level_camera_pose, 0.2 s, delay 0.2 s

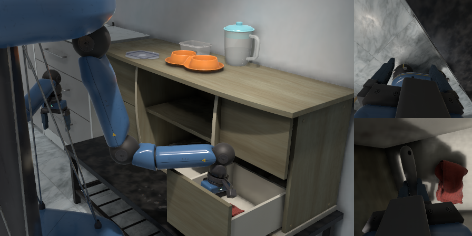R 111 813 1221, -18 98 0, 78 14 61, 23. L -528 712 1734, 0 100 0, 98 0 -21, 94. Base. Camera 878, 0 36 93, 100 0 0
R528703555482598500578514561023 L368678684500600500598500479094 B500500500

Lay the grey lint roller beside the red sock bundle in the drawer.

R528707555483599500578514561000
